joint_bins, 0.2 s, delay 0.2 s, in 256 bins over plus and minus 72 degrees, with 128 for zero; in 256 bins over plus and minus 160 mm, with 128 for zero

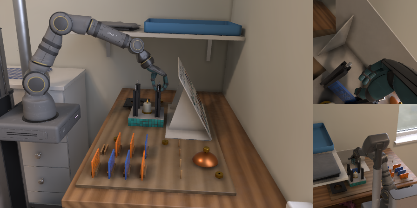R joints -24 19 -8 94 -15 32 26, 564 134 973, 0 -2 -100, 100 1 0, 17, tips 13 25 105, 20 54 106, 6 54 106. Torso joints 495. Base. Camera 630 -1106 1344, -6 94 -34, 100 7 3

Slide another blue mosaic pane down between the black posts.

138 124 128 133 137 125 112 71 128 128 128 128 128 128 128 128 128 128 128 128 128
